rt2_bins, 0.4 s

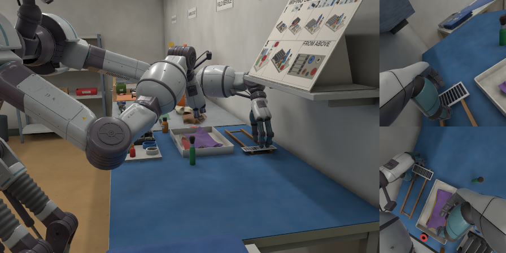R 651 285 196, -10 90 -43, 28 -39 -88, 28, tips 21 34 153, 30 82 155, 6 82 155. L 902 275 49, 2 -2 -100, -34 94 -2, 64, tips 22 -16 154, 30 -100 154, 6 -100 155. Base. Camera 847 -1097 455, -16 96 -25, 99 16 -2

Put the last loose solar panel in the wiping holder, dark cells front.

0 128 128 128 128 128 128 195 128 128 128 128 128 128 128 128 128 128 129 118 128 128 128 119 128 128 128 128 128 128 128 128 128 128 128 128
